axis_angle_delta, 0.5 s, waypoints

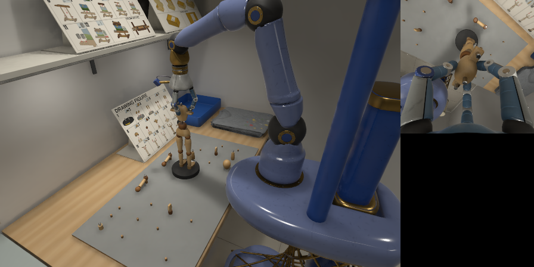R 467 -84 1120, 1 1 -100, -5 -100 -1, 39, tips 0 -29 147, 24 13 146, -23 13 146. Base. Camera 44 690 1514, 35 -79 -50, -92 -40 -3

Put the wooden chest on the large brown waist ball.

position: 0.0 0.0 -1.0; gripper: 2.4; thumb: 0.0 1.2 -0.4; index: -1.0 -0.9 -0.4; middle: 1.0 -0.8 -0.4
base: 0.0 0.0 0.0
